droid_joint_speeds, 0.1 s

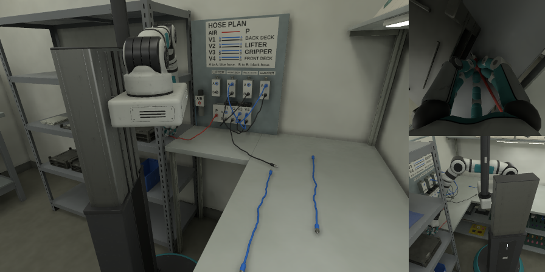R joints -89 72 83 -88 -20 -128, -13 658 9, -33 41 -85, 53 -66 -53, 16, tips 0 -15 147, 15 -5 146, 11 13 147, -10 12 147, -14 -5 147. Torso joints 895. Base. Camera 224 -713 530, 1 93 -37, 100 -2 -2

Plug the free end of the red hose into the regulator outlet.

[0.00, 0.00, 0.00, 0.00, 0.00, 0.00, 0.94, 0.000, 0.015, -0.007, -0.015, 0.006, -0.010, -0.011, -0.011, -0.009, 0.013, -0.013, -0.016, 0.018, 0.004, -0.011, 0.000, 0.000, 0.000, 0.00]
